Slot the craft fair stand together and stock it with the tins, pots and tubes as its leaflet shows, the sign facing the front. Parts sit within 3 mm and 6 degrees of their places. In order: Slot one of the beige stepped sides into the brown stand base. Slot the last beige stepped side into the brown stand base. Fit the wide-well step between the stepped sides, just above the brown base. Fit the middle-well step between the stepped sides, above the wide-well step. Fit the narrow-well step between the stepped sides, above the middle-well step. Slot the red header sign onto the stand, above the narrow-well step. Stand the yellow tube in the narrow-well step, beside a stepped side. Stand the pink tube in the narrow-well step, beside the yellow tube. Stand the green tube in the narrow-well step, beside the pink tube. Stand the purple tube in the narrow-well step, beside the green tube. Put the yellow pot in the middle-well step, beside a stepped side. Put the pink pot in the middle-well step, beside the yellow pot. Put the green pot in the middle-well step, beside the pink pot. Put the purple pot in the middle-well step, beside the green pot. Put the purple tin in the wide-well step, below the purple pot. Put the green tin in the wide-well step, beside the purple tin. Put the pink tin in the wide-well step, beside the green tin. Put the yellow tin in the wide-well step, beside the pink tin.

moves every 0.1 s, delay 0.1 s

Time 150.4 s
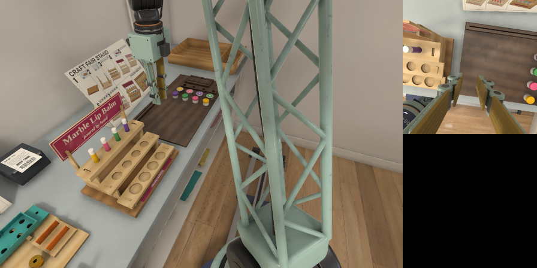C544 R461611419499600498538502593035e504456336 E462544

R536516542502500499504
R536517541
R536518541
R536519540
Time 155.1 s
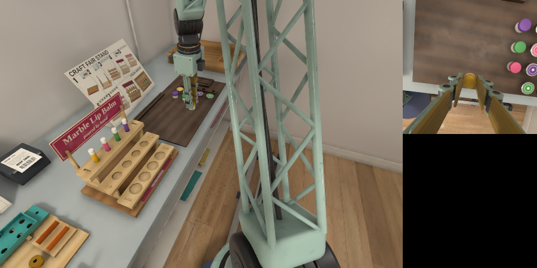C544 R488633440501600502538498593031e511467359 E462544

R471489452
R471490451
R471491451
R470492451
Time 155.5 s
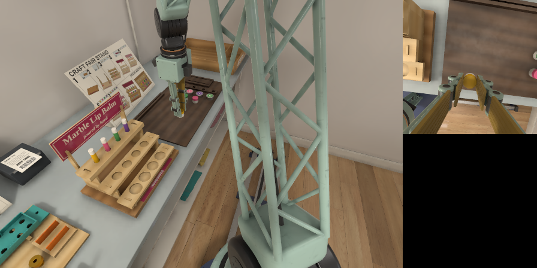C544 R476629420501600502538498593031e507459345 E462544

R470492451
R471492451
R471493451
R471494450
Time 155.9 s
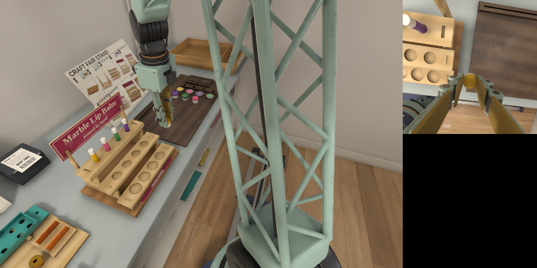C544 R464626399501600502538498593031e503454331 E462544

R470494451
R470495450
R470496451
R470497450
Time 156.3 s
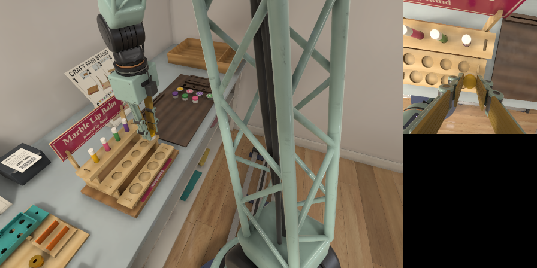C544 R452623379501600502538498593031e500450318 E462544

R470498451
R470499451
R471502451
R473505454
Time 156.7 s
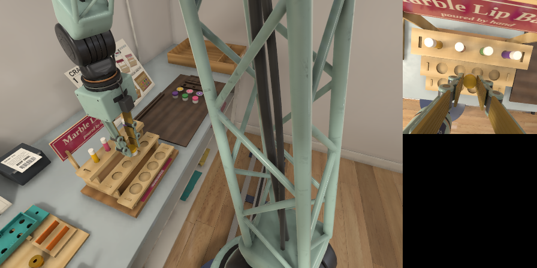C544 R440623359501600502538497593031e497448307 E462544

R475508460
R483510472
R491511485
R497507495
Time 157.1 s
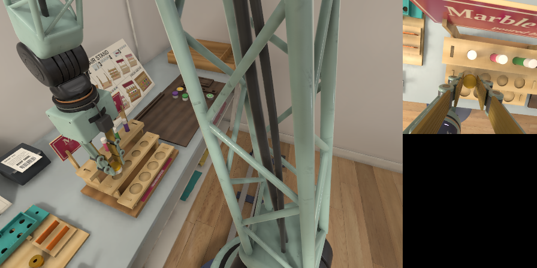C544 R432626344501600502538498593031e491448302 E462544

hold
hold
R499500500
hold
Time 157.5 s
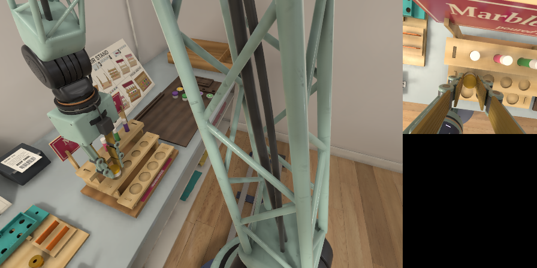C544 R431627343500600500538501593031e490449303 E462544

hold
R499500500
hold
hold
